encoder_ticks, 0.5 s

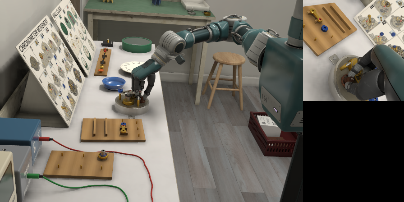R joints 113 96 -119 128 70 -48 21, 432 -305 54, 5 1 -100, 95 29 5, 1, tips 14 34 125, 17 57 126, 7 44 66, -10 40 59, -21 40 53. Torso joints 643. Camera 600 920 623, -15 -89 -43, -99 13 8
3331,3140,692,3505,2847,1498,2292,1,14,34,125,17,57,126,7,44,66,-10,40,59,-21,40,53,643

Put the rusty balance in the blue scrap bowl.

3346,3140,728,3510,2884,1458,2281,0,17,51,119,19,42,120,7,45,63,-11,42,56,-21,41,51,643
